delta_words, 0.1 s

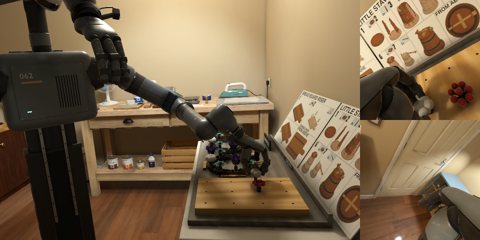R -156 20 591, 0 100 0, 57 0 -82, 96, tips 17 -13 122, 29 106 123, 6 107 125, -18 107 121. L 227 373 827, 1 100 1, -99 1 -13, 27, tips 17 -26 123, 26 -71 125, 6 -68 123, -13 -40 60. Base. Camera 449, -1 21 98, 100 7 0

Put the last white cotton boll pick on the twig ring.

R right 0 L up 12 close 1t501501501i500502500m500499501r500500498 B500500500
